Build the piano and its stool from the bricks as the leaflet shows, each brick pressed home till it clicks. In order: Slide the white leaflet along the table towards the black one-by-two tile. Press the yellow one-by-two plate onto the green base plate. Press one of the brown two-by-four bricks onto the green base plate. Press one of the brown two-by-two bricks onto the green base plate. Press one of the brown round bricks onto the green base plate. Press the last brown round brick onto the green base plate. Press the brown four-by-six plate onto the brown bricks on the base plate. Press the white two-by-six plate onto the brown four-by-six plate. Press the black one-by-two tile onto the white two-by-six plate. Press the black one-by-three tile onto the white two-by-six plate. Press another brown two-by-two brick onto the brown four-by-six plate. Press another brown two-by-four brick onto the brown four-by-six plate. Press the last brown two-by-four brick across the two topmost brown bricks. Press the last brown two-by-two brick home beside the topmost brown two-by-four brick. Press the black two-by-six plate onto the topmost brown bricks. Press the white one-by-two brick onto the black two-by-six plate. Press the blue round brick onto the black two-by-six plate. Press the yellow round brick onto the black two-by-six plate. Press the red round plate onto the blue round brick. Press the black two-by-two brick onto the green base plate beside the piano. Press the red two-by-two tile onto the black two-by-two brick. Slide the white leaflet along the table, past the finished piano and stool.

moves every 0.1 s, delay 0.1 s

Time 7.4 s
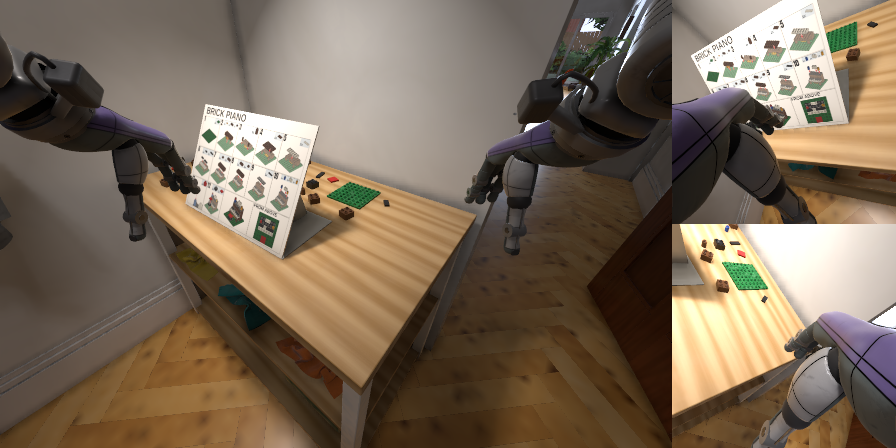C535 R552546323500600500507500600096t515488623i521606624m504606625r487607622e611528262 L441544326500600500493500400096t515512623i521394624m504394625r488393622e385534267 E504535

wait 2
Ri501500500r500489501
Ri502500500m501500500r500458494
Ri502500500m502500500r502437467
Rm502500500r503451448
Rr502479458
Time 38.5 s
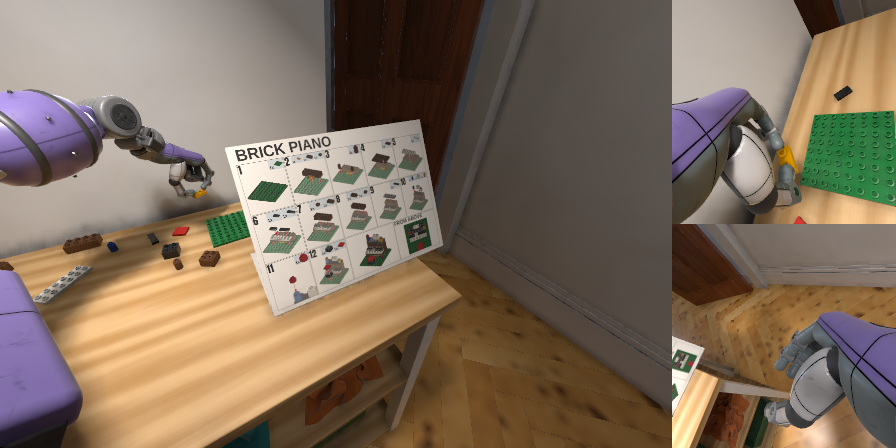C535 R618531262425556535564548559037t515521624i524573625m506572625r490540566e609535174 L415573390500600500462500407010t517471607i518436608m506456563r490458556e391527295 E535535

hold
L512510501500511500500
L524521503499522501500
L526523504499527501500
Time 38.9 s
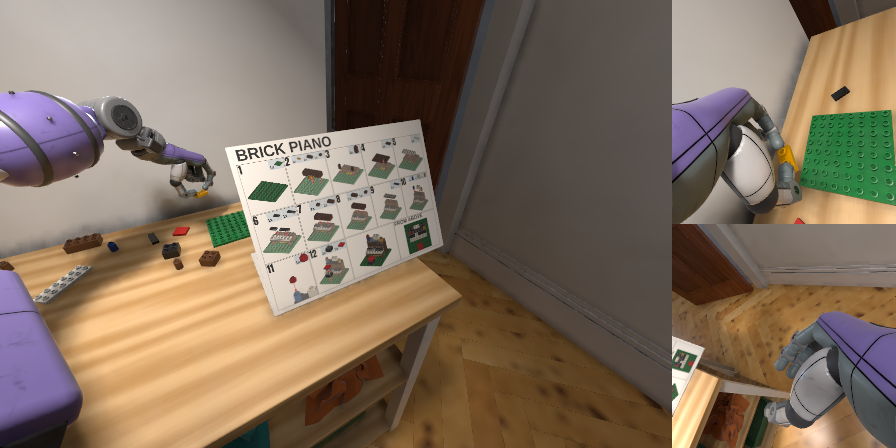C535 R618531262425556535564548559037t515521624i524573625m506572625r490540566e609535175 L417575390500600500456500410010t518470606i518435609m506455562r490457556e392528297 E535535

L521520503500529500500
L518522502501529499500
L517525502501526499500
L512526502500517500500
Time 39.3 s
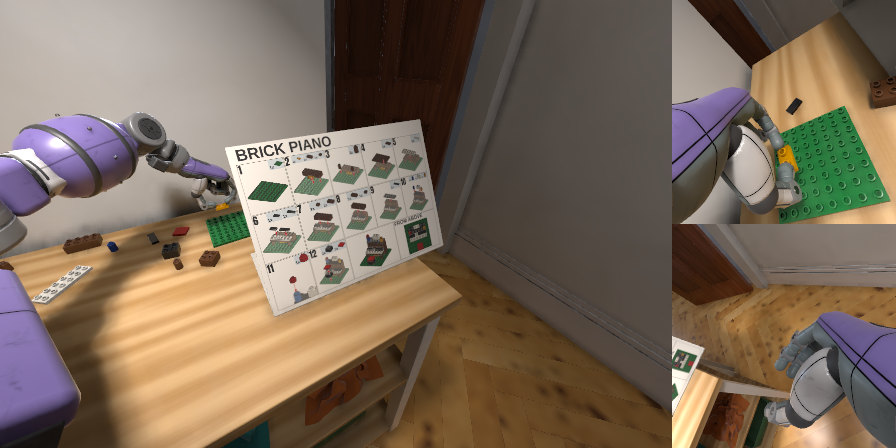C535 R618531262425556535564548559037t515521624i524573625m506572625r490540566e609535174 L427584391500600500423500436010t518470606i518435609m506455562r490457556e399536305 E535535

L506523501t500496498i501507497
L501514500
L500505500
hold
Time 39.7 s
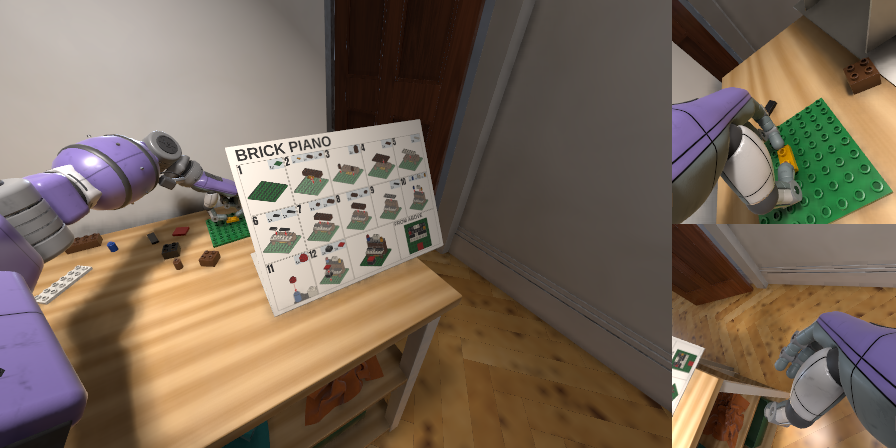C535 R618531262425556535564548559037t515521624i524573625m506572625r490540566e609535174 L430594392500600500414500449010t518470606i518435609m506455562r490457556e404541309 E535535

hold
hold
hold
L499500499500499500500
L498500499499499499500
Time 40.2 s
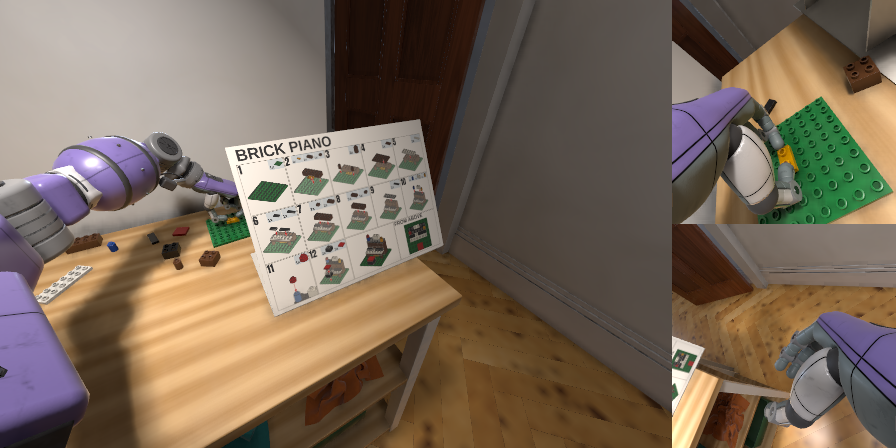C535 R618531262425556535564548559037t515521624i524573625m506572625r490540566e609535174 L430594392500600500414500448010t518470606i518435609m506455562r490457556e404541309 E535535

L498501500499499499500
L500502501
L501503501
L501504501
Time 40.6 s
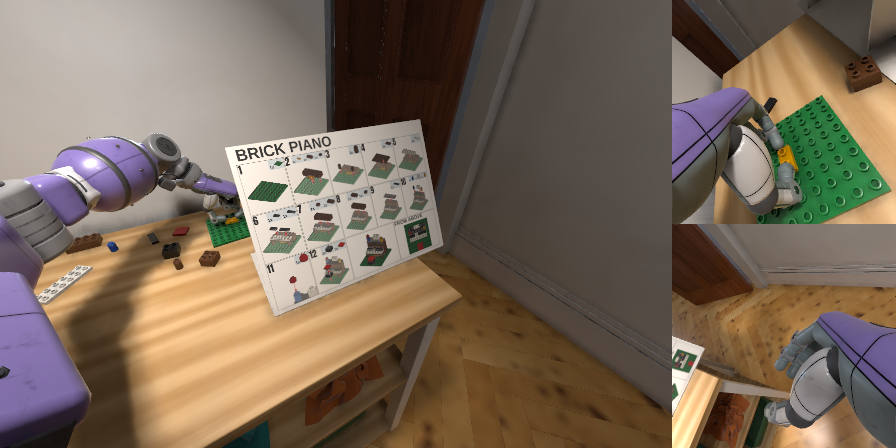C535 R618531262425556535564548559037t515521624i524573625m506572625r490540566e609535174 L430594391501600499415500447010t518470606i518435609m506455562r490457556e404541309 E535535

L500504501
L500505500
L500507500
L500509500
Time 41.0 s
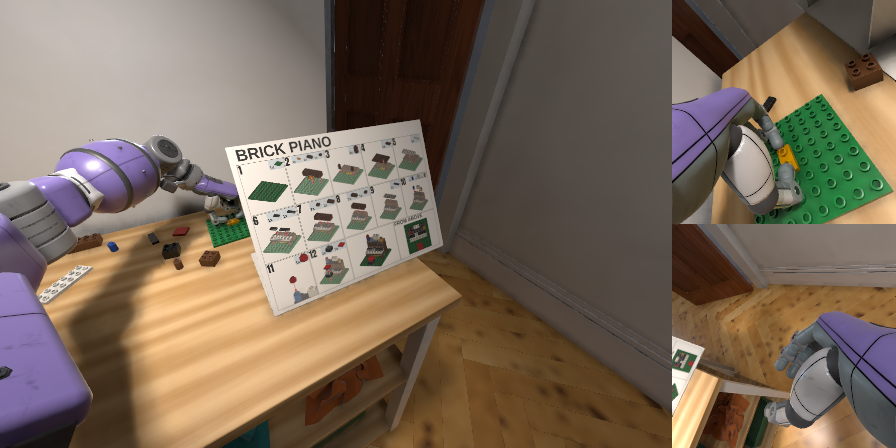C535 R618531262425556535564548559037t515521624i524573625m506572625r490540566e609535175 L430595392501600499415501447011t518471606i518436608m506455562r490457556e405542310 E535535

L500510500
L500512500
L500514500
L500516500
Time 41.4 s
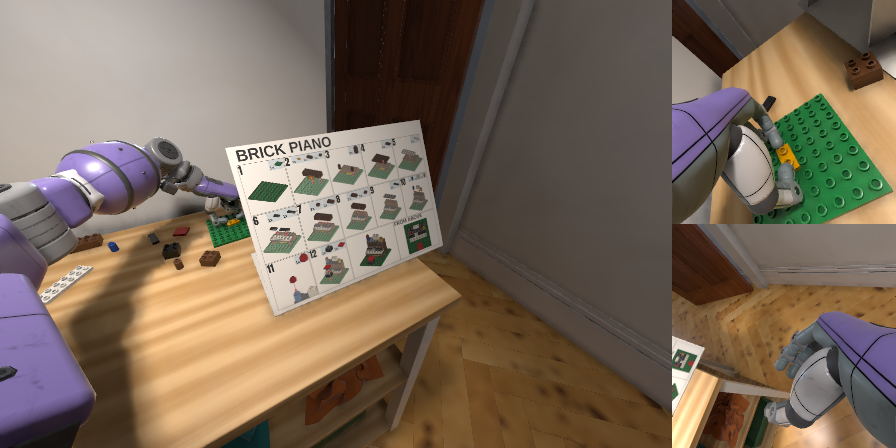C535 R618531262425556535564548560037t515521624i524573625m506572625r490540566e609535175 L430596392502600500415501447011t518471605i518435607m506455562r490457556e405542310 E535535

hold
L500502501500500500500
L500502501499500501500
hold
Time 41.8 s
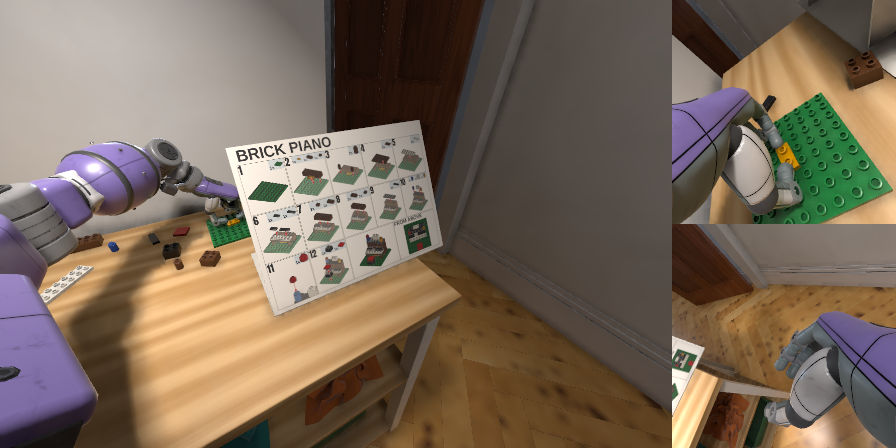C535 R618531262425556535564548560037t515521624i524573625m506572625r490540566e609535175 L430596392502600500415502447011t518471605i518435606m506455562r490457556e404542310 E535535

hold
hold
hold
L500502499t500497499i501505499
L500501500500500500500t500499500i500502500
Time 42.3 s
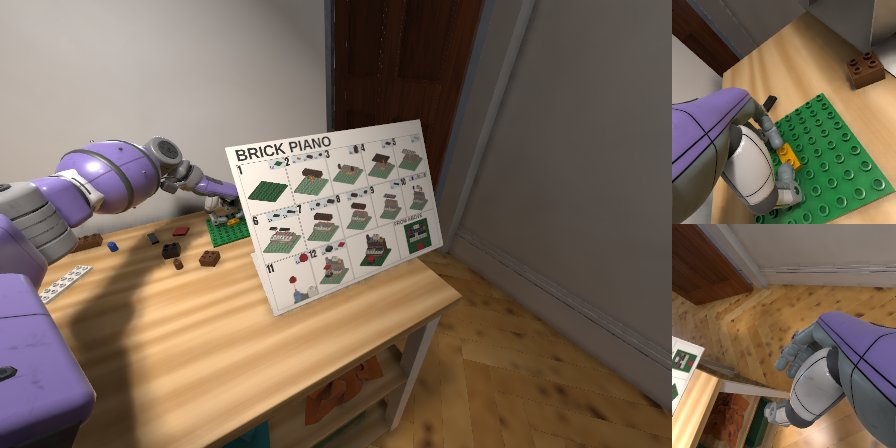C535 R618531262425556535564548559037t515521624i524573625m506572625r490540566e609535175 L430596392501600500415501447010t518471606i518436607m506455562r490457556e405542310 E535535

Lt500501500i500499500
L500500500t500502500
L500498500t500503500i500497500
L499495500t500503500i500497500
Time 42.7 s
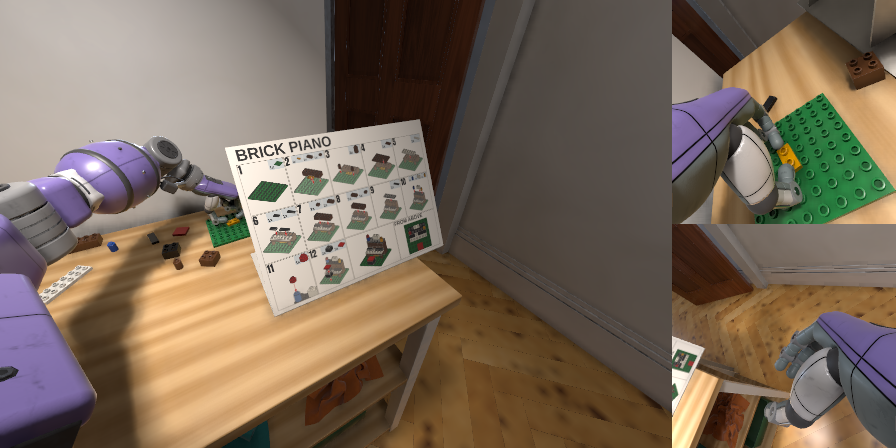C535 R618531262425556535564548559037t515521624i524573625m506572625r490540566e609535174 L430596392501600500415501447012t518472606i518435607m506455562r490457556e405542309 E535535

L499492500500496500500t499502500i499497500m500501504r500501503
L498489501500491501500m500501506r500501505
L496490502500490501500m500500506r500501505
L495492502500491501500m500500506r500501505
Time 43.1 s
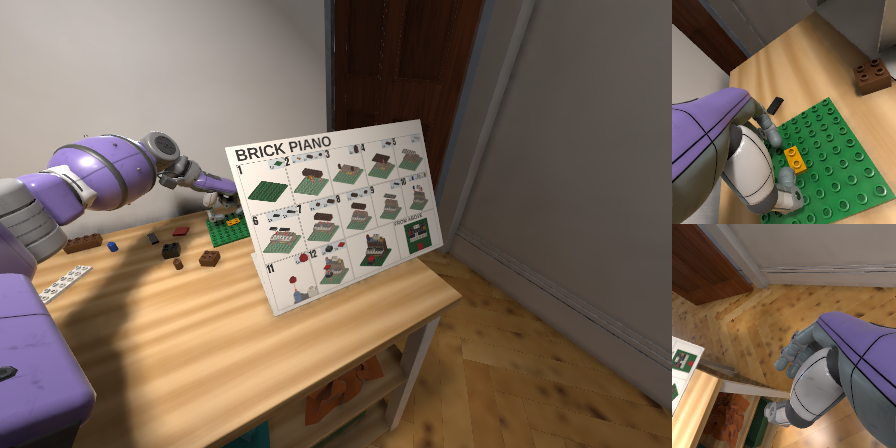C535 R618531262425556535564548559037t515521624i524573625m506572625r490540566e609535174 L429592392501600500419500441016t517475606i517432608m506456566r490458559e403540308 E535535

L496495501500494501500m500500505r500501505
Lm500501504r500501504
hold
hold
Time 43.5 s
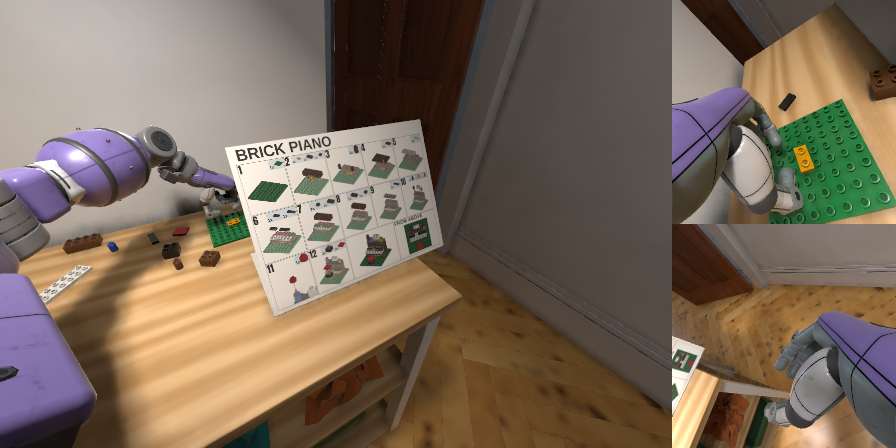C535 R618531262425556535564548559037t515521624i524573625m506572625r490540566e609535174 L428590393500600500425500434016t517475606i517431608m506456573r490459566e401538306 E535535

Lm500500501
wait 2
L501501499504501502500
L503503498507501505500
L504504497509502506500
L505506496510502507500
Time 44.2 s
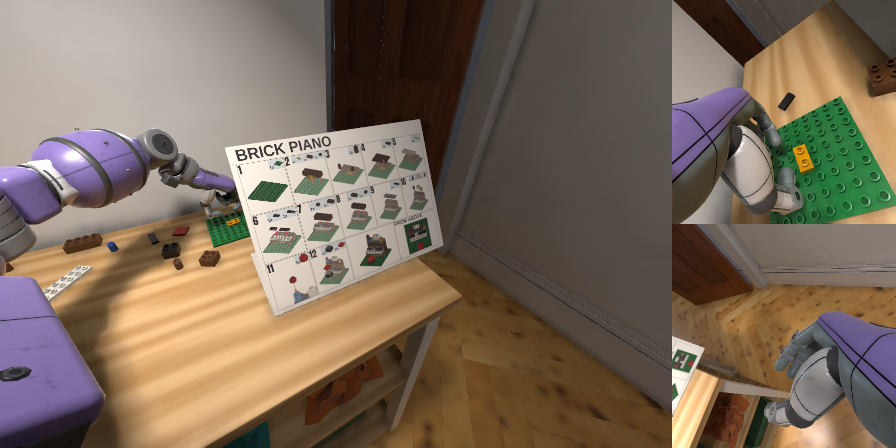C535 R618531262425556535564548559037t515521624i524573625m506572625r490540566e609535174 L428590393496600505424500435016t517475606i517431608m506457574r490460566e399537304 E535535

L505506496510502507500
L505505496510502507500
L505505496509502507500
L504505497507502505500
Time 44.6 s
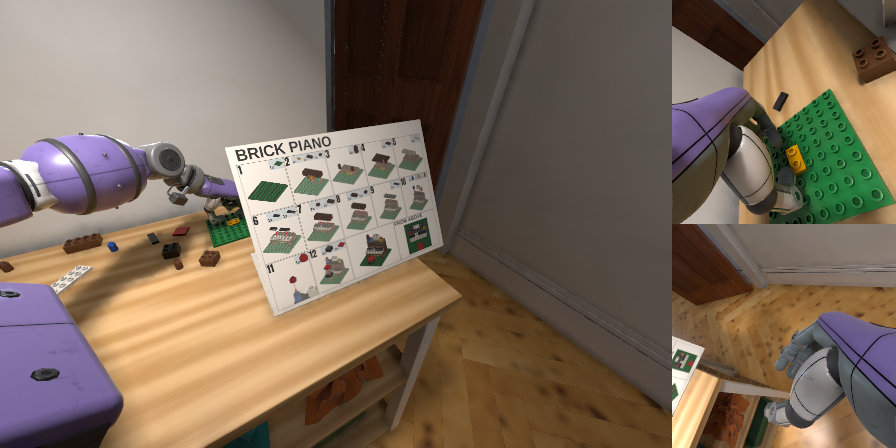C535 R618531262425556535564548559037t515521624i524573625m506572625r490540566e609535174 L430593392486597521422502437016t517475606i517431608m506457574r490460566e394532300 E535535

L503503498505501503500
L501501499503500502500
hold
hold
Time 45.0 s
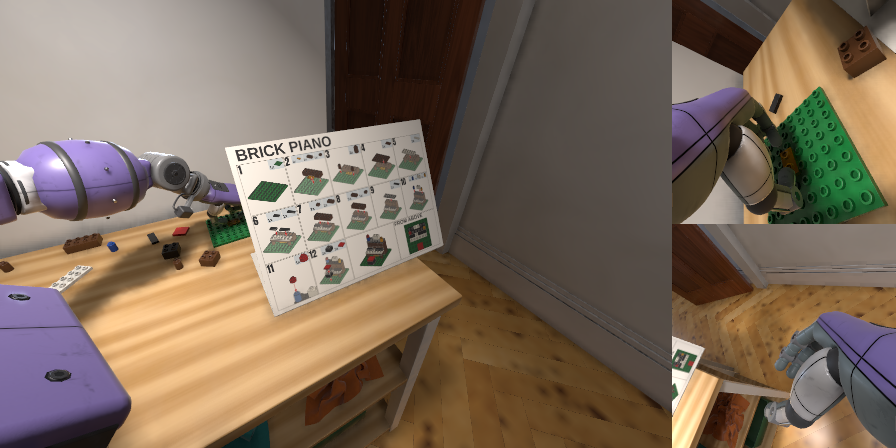C535 R618531262425556535564548559037t515521624i524573625m506572625r490540566e609535174 L431594391480594529421502439016t517475606i517431608m506457574r490460566e393530298 E535535

hold
L500502500
L499504501
L499505501
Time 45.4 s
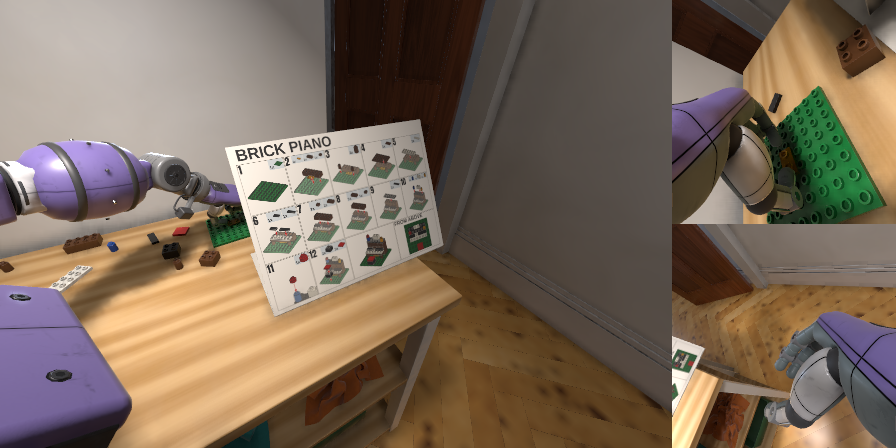C535 R618531262425556535564548559037t515521624i524573625m506572625r490540566e609535174 L431595391480594529421502439016t517475606i517431608m506457574r490460566e393530298 E535535

hold
L500502500
hold
hold
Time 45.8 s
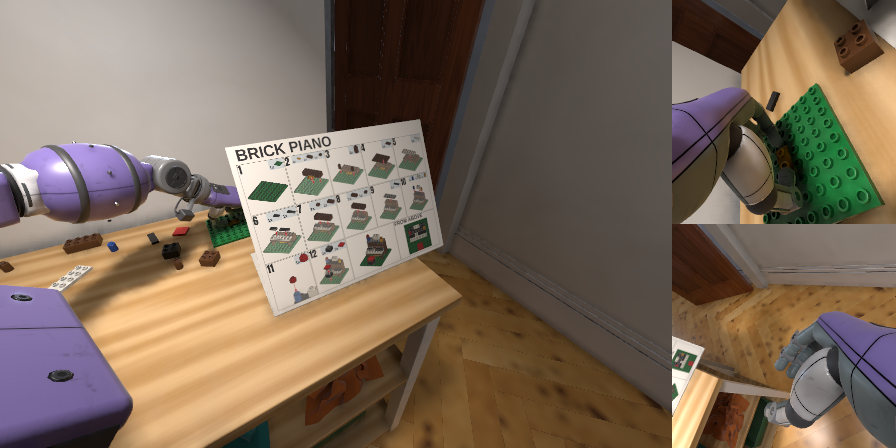C535 R618531262425556535564548559037t515521624i524573625m506572625r490540566e609535174 L431596391480594529421502439016t517475606i517431608m506457574r490460566e393531298 E535535

hold
Lt500495500i500505500
hold
Li500505500
Lt500501500i500501500
Lt500500499i500502499m500500499
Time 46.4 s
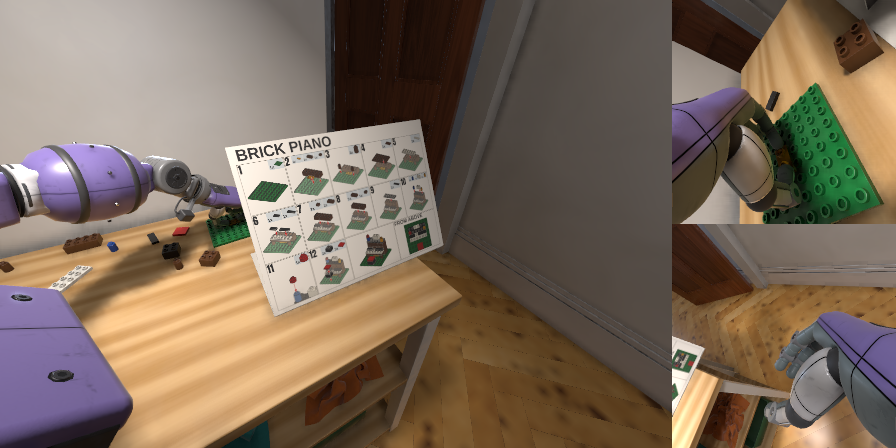C535 R618531262425556535564548559037t515521624i524573625m506572625r490540566e609535174 L431596391480594529421502439011t517471607i517435608m506457574r490460566e393531298 E535535

L499500500t501498498i501504498m500500497r500500497
L499499500
L500496500t501496499i501505499m500500497r500500497
L500494500499501500500t500495498i501506498m500500497r500500497
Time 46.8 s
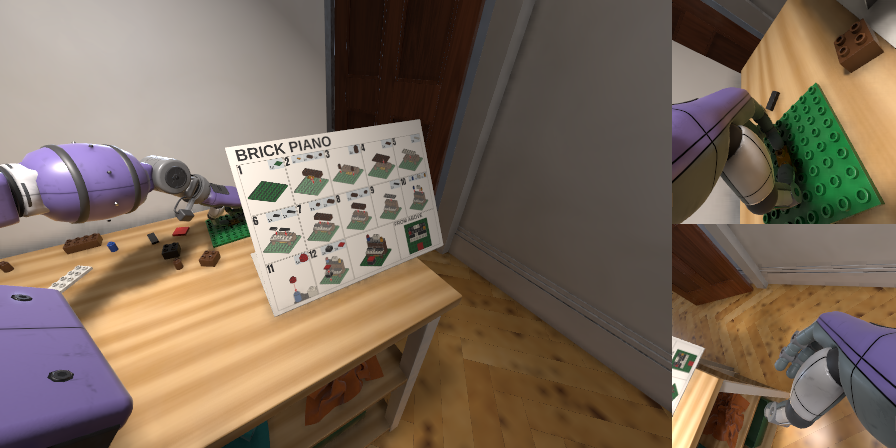C535 R618531262425556535564548559037t515521624i524573625m506572625r490540566e609535174 L430596391480594529421502439010t518472606i518436608m506457572r490460564e393531298 E535535

L500495501497501499500i501507498m500500497
L499496502494502497500t500494498m500500497r500500497
L499497502491503494500i501507497m500500497r500499497
L498499502489504493500
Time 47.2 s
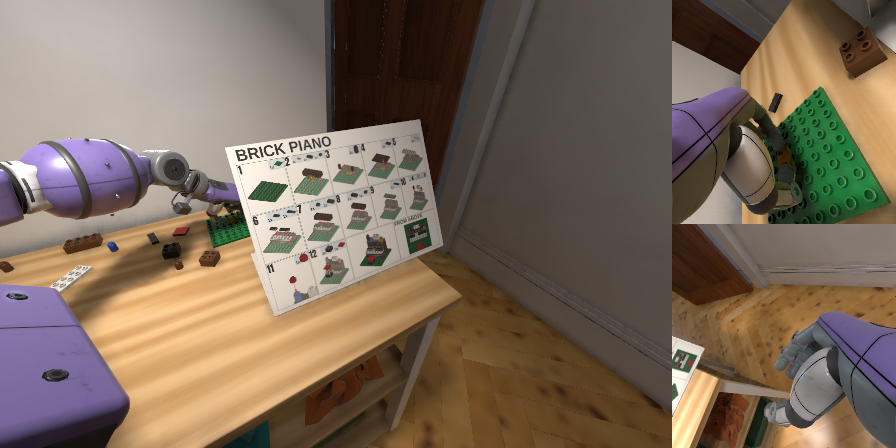C535 R618531262425556535564548559037t515521624i524573625m506572625r490540566e609535174 L430594391483595525420501440010t518472607i518436608m506457568r490459560e394532299 E535535

L498499502488505493500t500494497m500500497r500499498
L499499502488505493500
L499499503488505493500m500499498r500499498
L499500502491504495500
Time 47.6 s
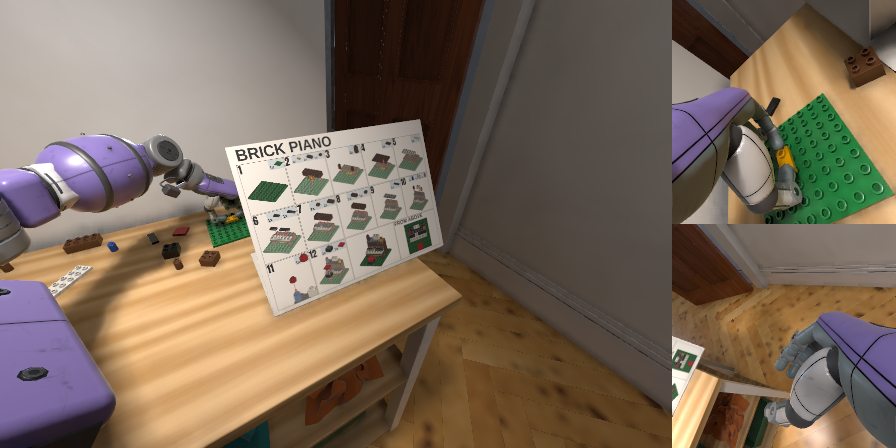C535 R618531262425556535564548559037t515521624i524573625m506572625r490540566e609535174 L430593392495600508416500446010t518472607i518436608m506456564r490458557e399538305 E535535

L500501500496502498500
L500501499499500500500
hold
L499501500
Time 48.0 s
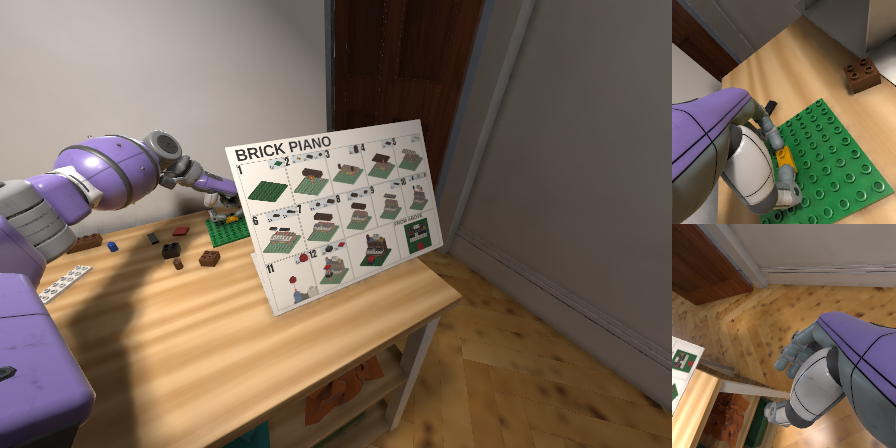C535 R618531262425556535564548559037t515521624i524573625m506572625r490540566e609535174 L430593392500600500414500449011t518472607i518436608m506456564r490457556e404542309 E535535

hold
L500501500
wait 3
L500501500499499499500
L500502500498498498500
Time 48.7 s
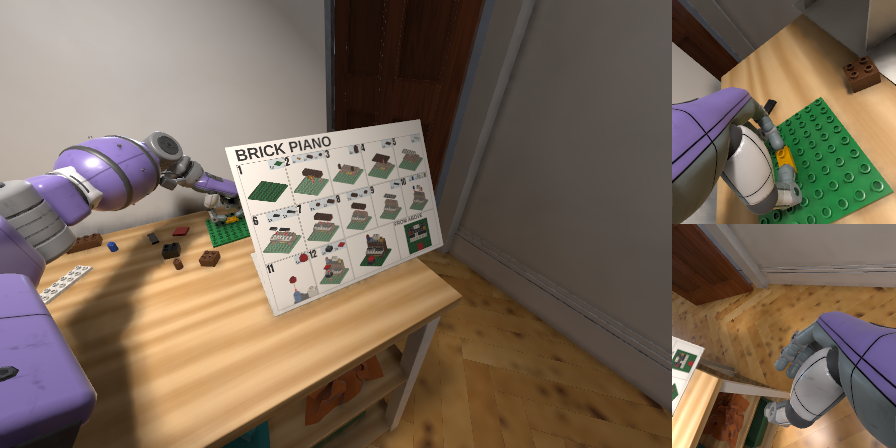C535 R618531262425556535564548559037t515521624i524573625m506572625r490540566e609535174 L430594392499600500414499449011t518472607i518436608m506456563r490457556e404542309 E535535

L500502500
hold
L500501500
hold
hold
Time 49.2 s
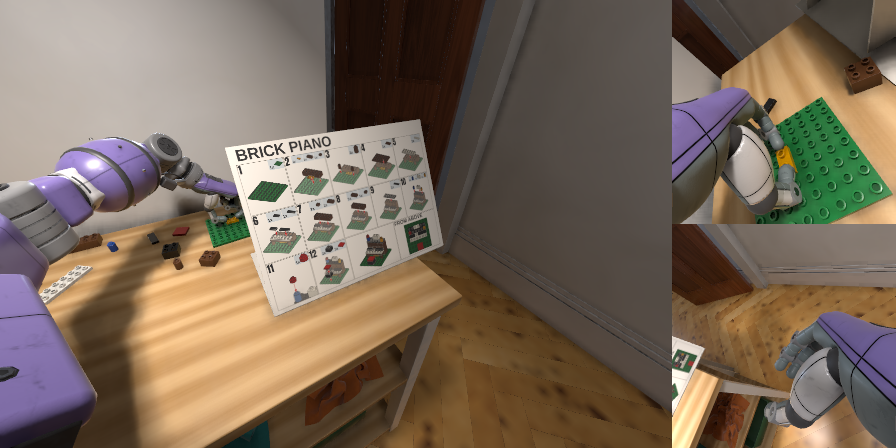C535 R618531262425556535564548559037t515521624i524573625m506572625r490540566e609535174 L430594392501600498415500447011t518472607i518436608m506456564r490457556e405542310 E535535

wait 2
L501500499
L501501499
L500502500
L500503500
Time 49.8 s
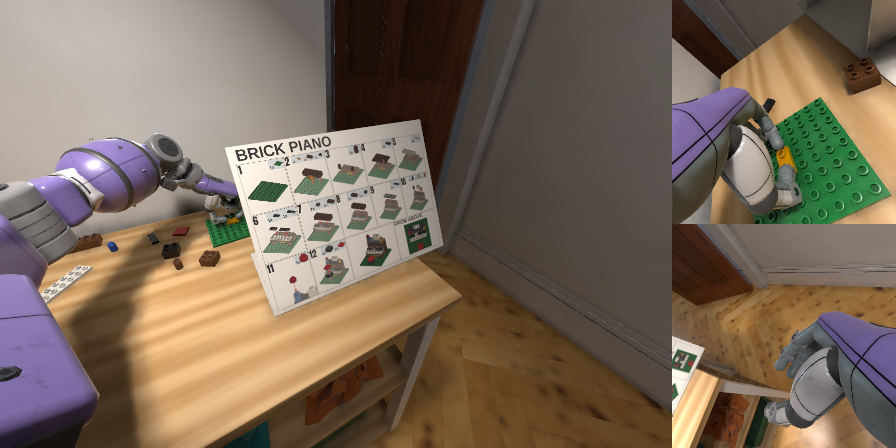C535 R618531262425556535564548559037t515521624i524573625m506572625r490540566e609535174 L430595391501600498415500447011t518472607i518436608m506456564r490457556e405542309 E535535

L500504500
L500505500t499495497i501506497m500499499r500499500
L500506500t499496498i501505498
L500508500t499495498i501506498
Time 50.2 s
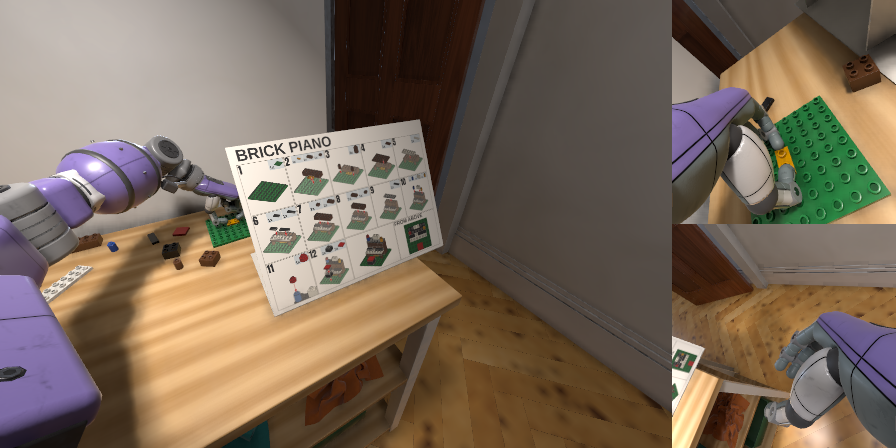C535 R618531262425556535564548559037t515521624i524573625m506572625r490540566e609535175 L430596391501600498415500447011t518472607i518436608m506455563r490457556e405543309 E535535

L500509500
L500510500
L500512500i501507498
L500513500
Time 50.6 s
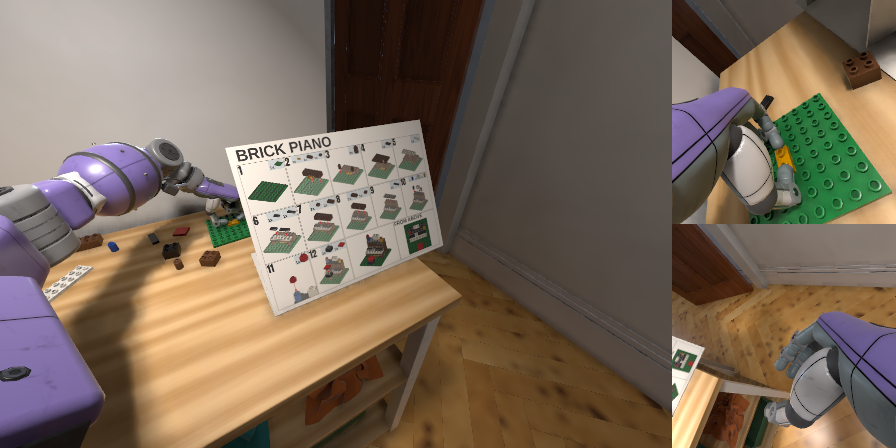C535 R618531262425556535564548560037t515521624i524573625m506572625r490540566e609535175 L430597392502600499415501447011t517471606i518435607m506455563r490457556e405543310 E535535

Lt501495498
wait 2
L501506500499500500500t500497499i500504499
L500500500500500500500t500500501i500501500
L500499500t500501500i500499500
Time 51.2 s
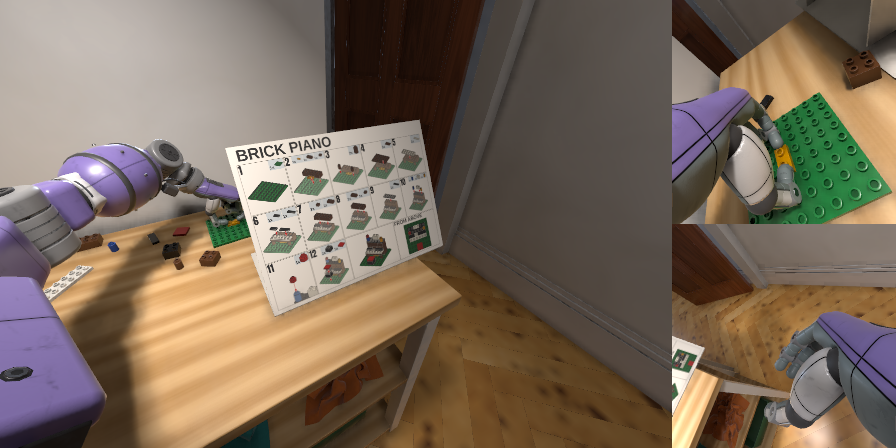C535 R618531262425556535564548559037t515521624i524573625m506572625r490540566e609535175 L430597392502600499415501447011t517471606i518435607m506455563r490457556e405543310 E535535

L500498500t500502500i500498500
L500497500t500503500i500497500
L500494500t499506500i499494500m500501503r500501503
L501491499499497500500t499508500i499492500m500502507r500502506
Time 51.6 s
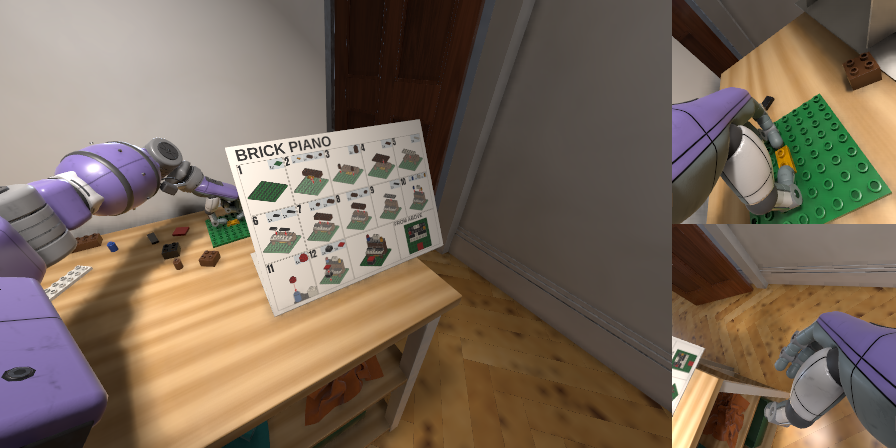C535 R618531262425556535564548559037t515521624i524573625m506572625r490540566e609535174 L430596391502600499415501447014t517473606i518433607m506455563r490457556e404543309 E535535

L500489499499492500500m500502507r500503507
L494488497500484501500m500501507r500502506
L488488494500477501500m500500505r500501504
L487490492500474500500
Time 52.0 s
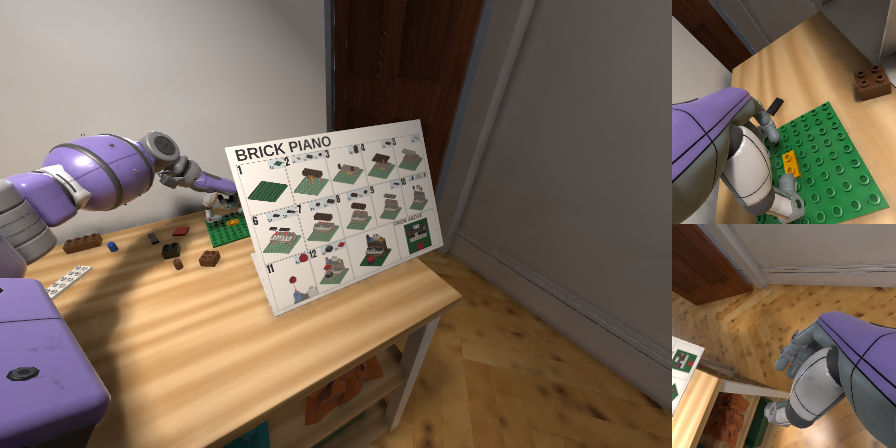C535 R618531262425556535564548559037t515521624i524573625m506572625r490540566e609535174 L429592391501600499423500436025t516481606i517426607m506457571r490460563e400539306 E535535

L487492492500472500500
L488493493500472500500
L488494494500473500500m500500501e490483485
L489495494500473500500
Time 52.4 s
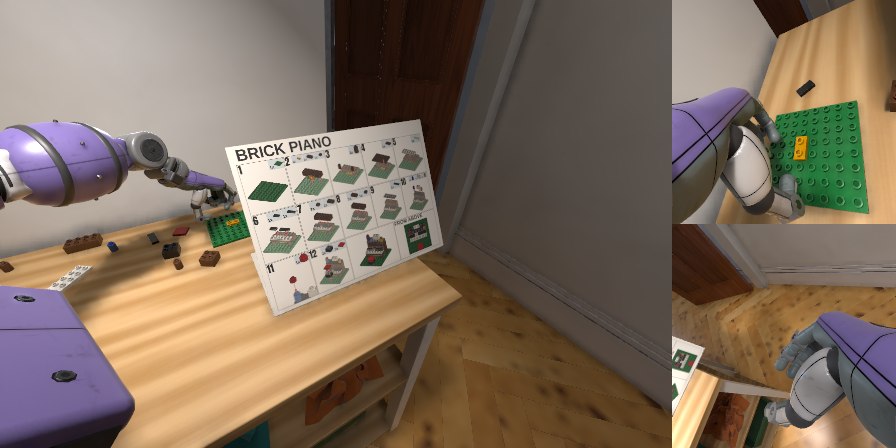C535 R618531262425556535564548559037t515521624i524573625m506572625r490540566e609535174 L423588387501600499455500411025t516481606i517425607m506457574r490460565e392527297 E535535

L488494494501472500500
L487495493500472500500
L486494493500473500500
L485494493500475500500
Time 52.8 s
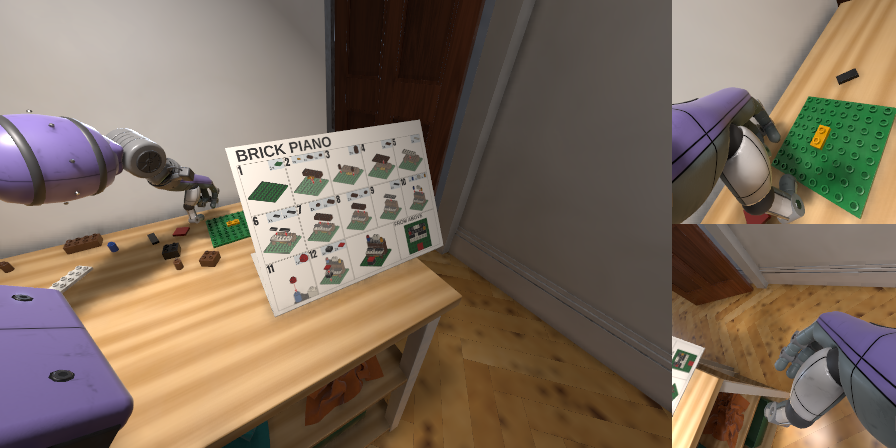C535 R618531262425556535564548559037t515521624i524573625m506572625r490540566e609535174 L418586385501600500494500400025t516481606i517425607m506457574r490460565e390521292 E535535

L485494493500478500500
L491496495499488500500
L497499498499496500500
hold
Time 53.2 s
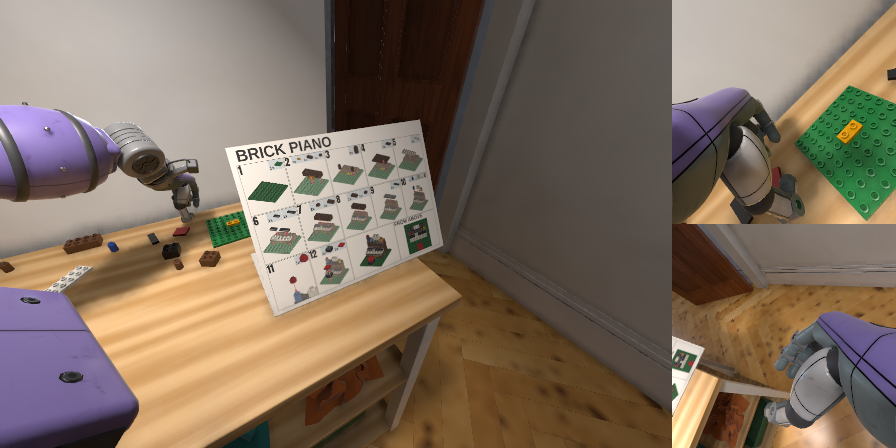C535 R618531262425556535564548559037t515521624i524573625m506572625r490540566e609535174 L412583382500600500524500403025t516481606i517425607m506457574r490460565e389518290 E535535

hold
L512492501500497501500
L523482501499493501500
L528473501500488500500
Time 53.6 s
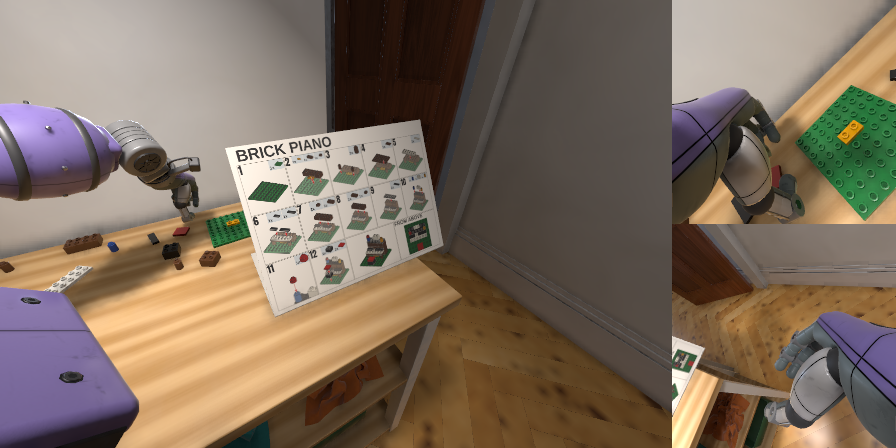C535 R618531262425556535564548559037t515521624i524573625m506572625r490540566e609535174 L413583382500600500525500403025t516481606i517425607m506457574r490460565e389519291 E535535

L528468501500484500500
L525468501500483500500
L522471501500485500500
L518476500500490500500
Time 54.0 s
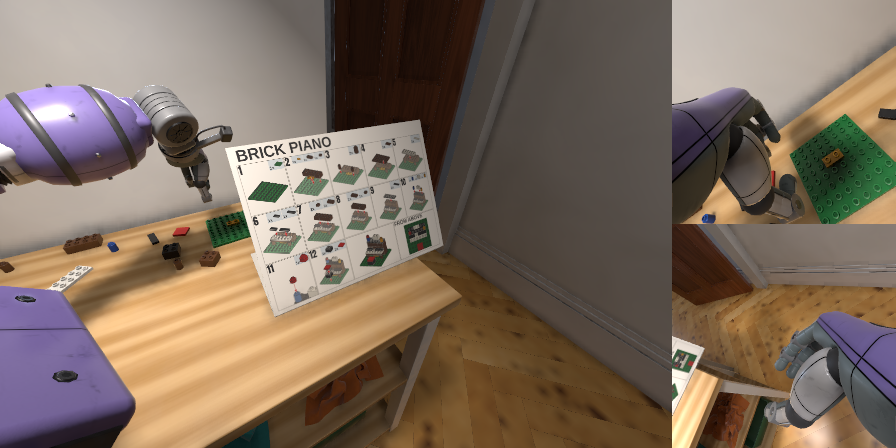C535 R618531262425556535564548559037t515521624i524573625m506572625r490540566e609535174 L426569382500600500547500412025t516481606i517425607m506457574r490460565e394528299 E535535

L514482500500494501500
L507490500500497501500
hold
hold
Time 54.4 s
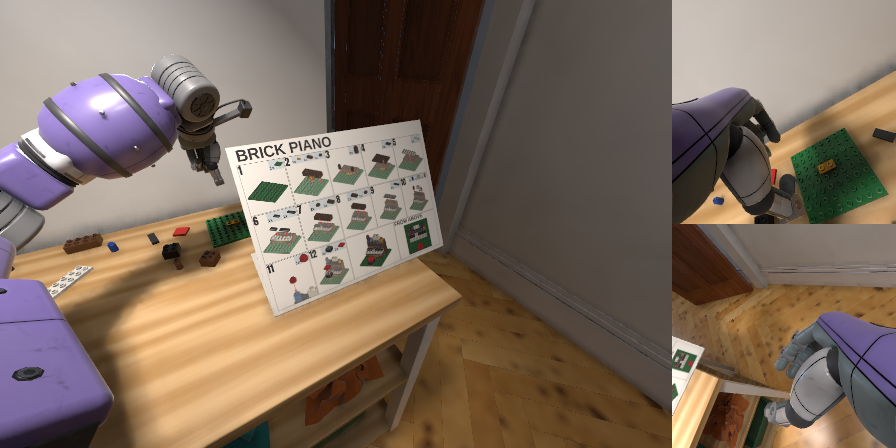C535 R618531262425556535564548559037t515521624i524573625m506572625r490540566e609535174 L432561382500600500556500417025t516481606i517425607m506457574r490460565e400537306 E535535

L500501500500500500500
hold
hold
B500499506
B500498515
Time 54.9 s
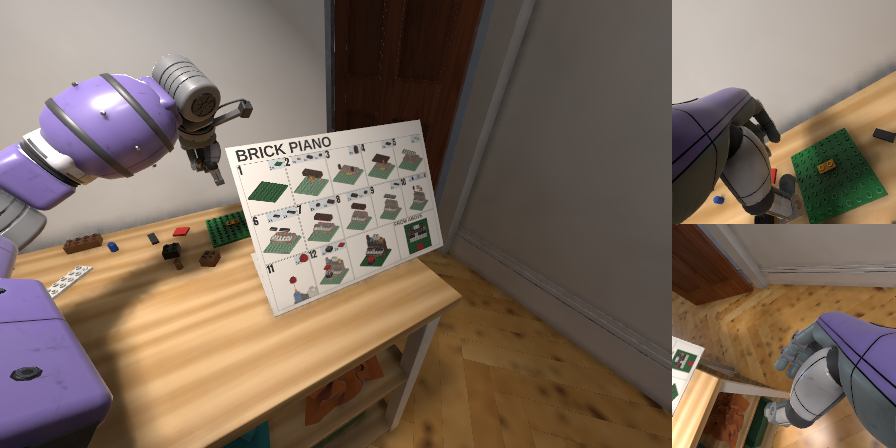C535 R618531262425556535564548559037t515521624i524573625m506572625r490540566e609535174 L432561382500600500556500417025t516481606i517425607m506457574r490460566e400537306 E535535

B500496527
B500494537
B500493547
B500492555
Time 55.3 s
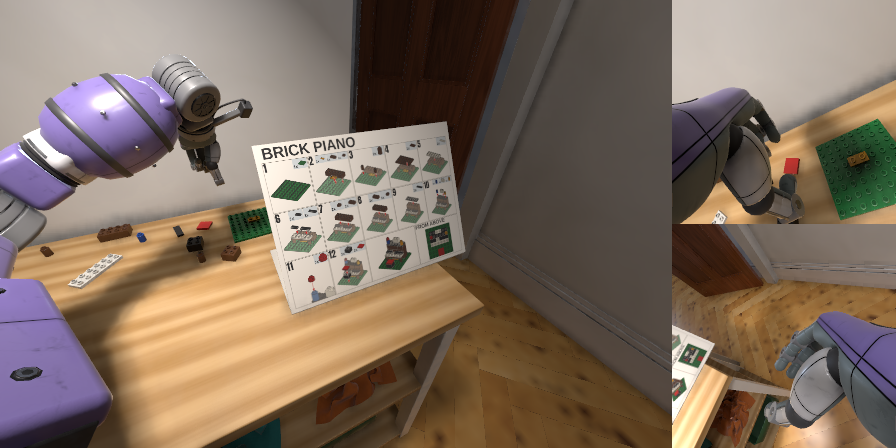C535 R618531262425556535564548559037t515521624i524573625m506572625r490540566e609535172 L432561382500600500556500417025t516481606i517425607m506457574r490460566e402537308 E535535

B501491563
B501490568
B501489573
B500488576
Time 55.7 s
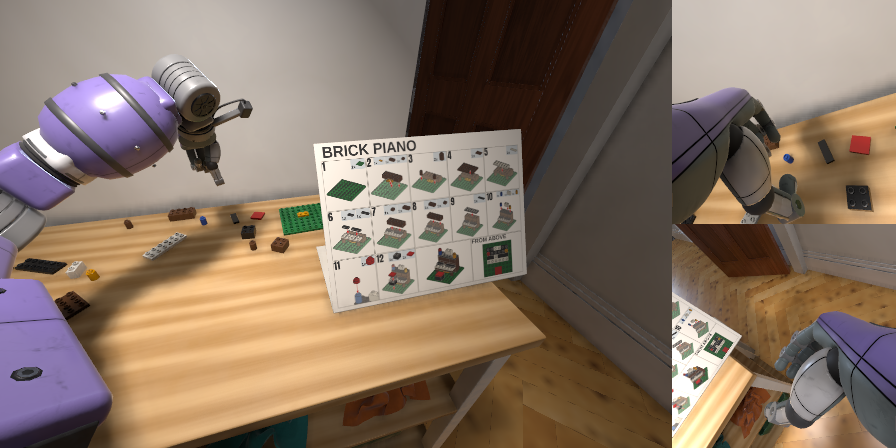C535 R618531262425556535564548559037t515521624i524573625m506572625r490540566e609535174 L432561382500600500556500417025t516481606i517425607m506457574r490460565e400537306 E535535

B500488577
B501488579
B501489577
B501490572
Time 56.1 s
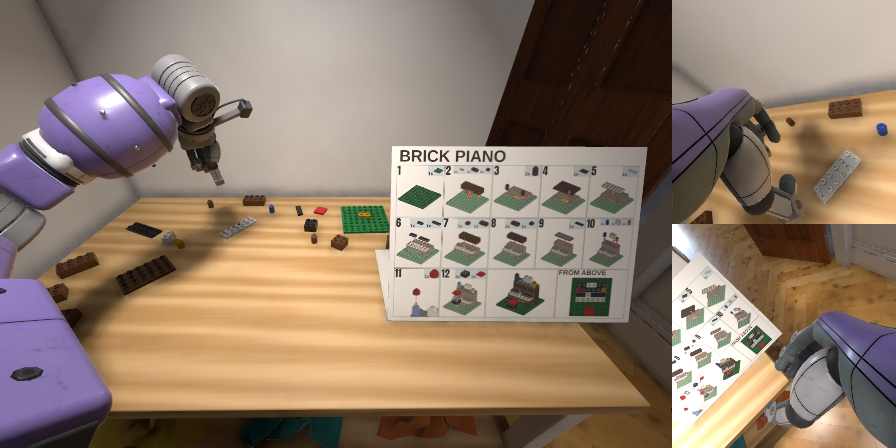C535 R618531262425556535564548559037t515521624i524573625m506572625r490540566e608535171 L432561382500600500556500417025t516481606i517425607m506457574r490460566e403537309 E535535

B501490567
B501491562
B500492554
B500493546
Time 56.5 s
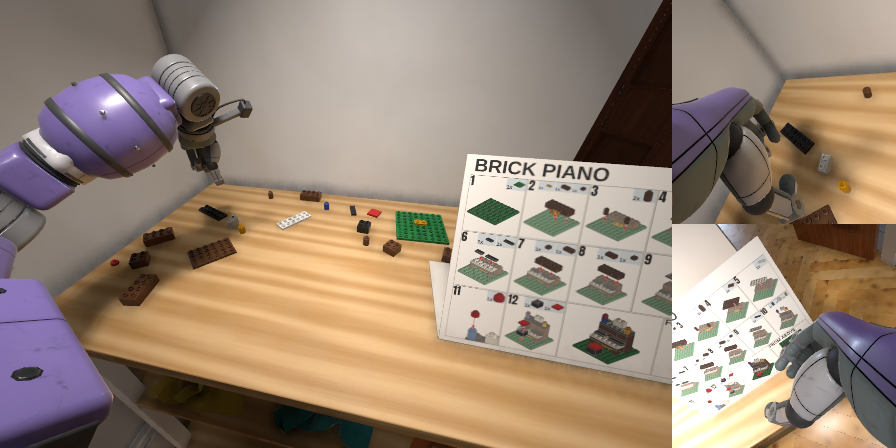C535 R618531262425556535564548559037t515521624i524573625m506572625r490540566e608535172 L432561382500600500556500417025t516481606i517425607m506457574r490460566e402537308 E535535

B500494536
B500496526
B500498515
hold
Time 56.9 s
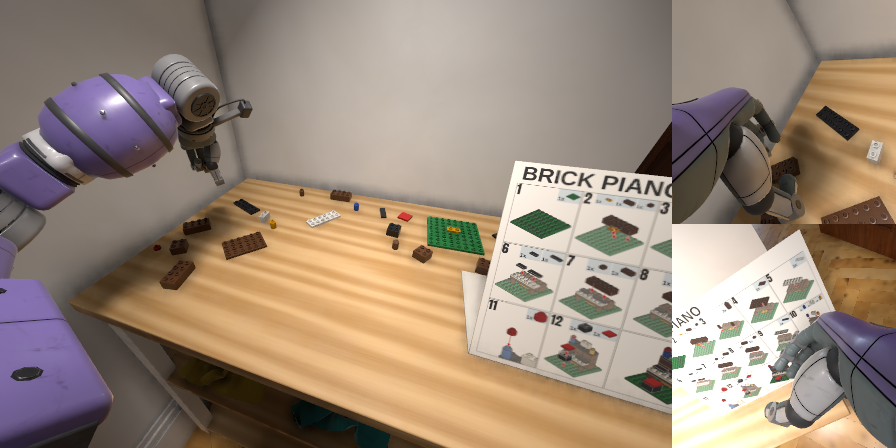C535 R618531262425556535564548559037t515521624i524573625m506572625r490540566e609535174 L432561382500600500556500417025t516481606i517425607m506457574r490460566e401537307 E535535

hold
hold
hold
hold
L490511501500501500500
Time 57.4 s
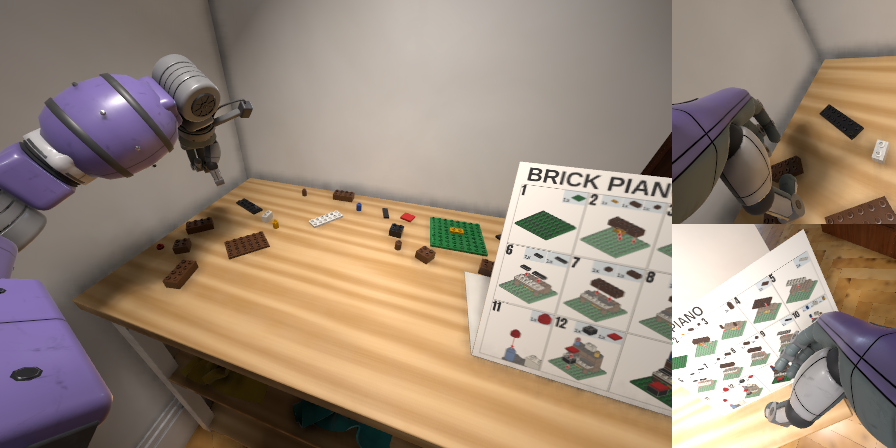C535 R618531262425556535564548559037t515521624i524573625m506572625r490540566e609535174 L432561382500600500556500417025t516481606i517425607m506457574r490460565e400537306 E535535

L480522503499503500500
L472528504499505500500
L468531505500506500500
L466531505501507500500
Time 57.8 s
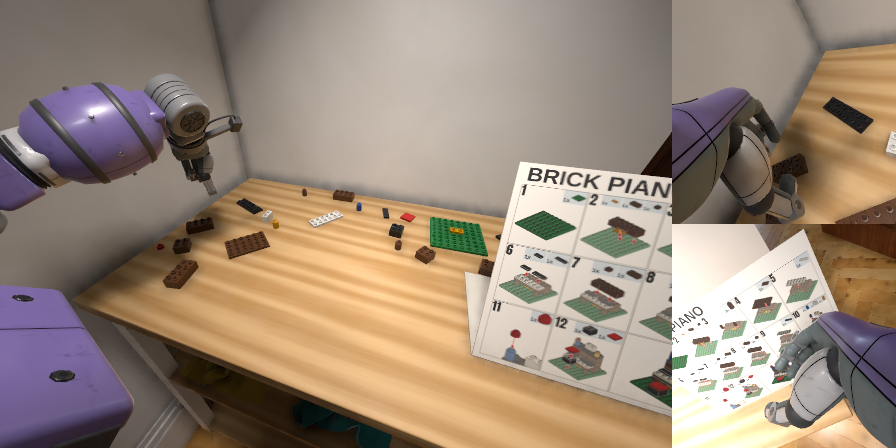C535 R618531262425556535564548559037t515521624i524573625m506572625r490540566e609535174 L425569383499600499553499415025t516481606i517425607m506457574r490460566e395531301 E535535

L467530504501507499500
L471528504501506499500
L476524503500505500500
L485521502500503500500
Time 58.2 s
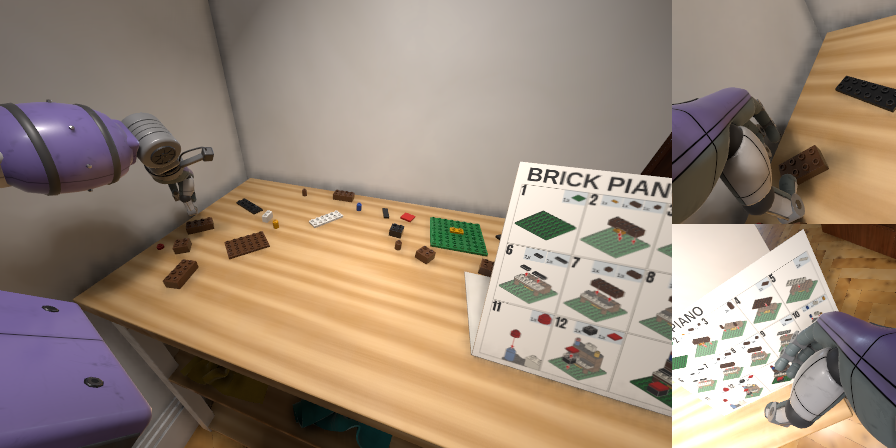C535 R618531262425556535564548559037t515521624i524573625m506572625r490540566e609535174 L411582386500600500544500410025t516481606i517425607m506457574r490460566e391521295 E535535

L493517501
L498511501
L499504501
L500501500
